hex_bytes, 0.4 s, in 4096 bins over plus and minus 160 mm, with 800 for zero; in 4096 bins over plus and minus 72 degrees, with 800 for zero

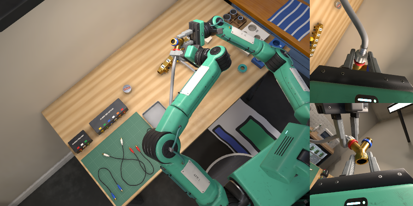R 3 993 653, -75 -34 -57, -4 -83 56, 33. L -18 984 581, -74 52 42, -56 -82 3, 33. Camera 2332, -10 93 36, 99 11 0

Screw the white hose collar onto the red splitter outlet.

7FF8017FB800800800FFF7F08097E74BF7FD90DC59
